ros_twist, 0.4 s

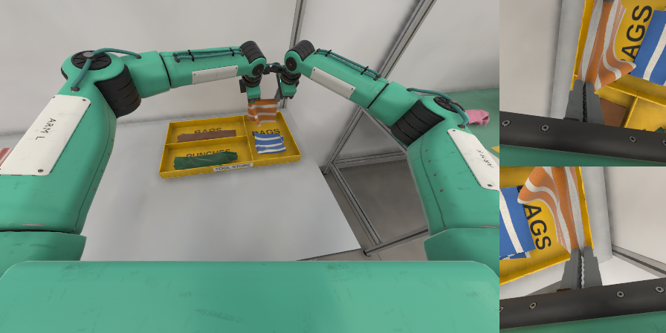R 804 -120 969, 43 16 -89, 88 14 46, 5. L 786 -10 971, 46 -2 -89, -88 -15 -45, 2. Base. Head 0 52. Camera 132 0 1354, 61 0 -79, 0 -100 0

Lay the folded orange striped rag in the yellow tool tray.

right_twist: {linear: {x: 0.016, y: 0.002, z: -0.042}, angular: {x: 0.02, y: -0.09, z: 0.00}}
right_gripper: {position: 0.007}
left_twist: {linear: {x: 0.017, y: 0.002, z: -0.042}, angular: {x: 0.01, y: -0.09, z: 0.00}}
left_gripper: {position: 0.001}
cmd_vel: {linear: {x: 0.000, y: 0.000}, angular: {z: 0.000}}
head: {pan: 0.00, tilt: 0.00}
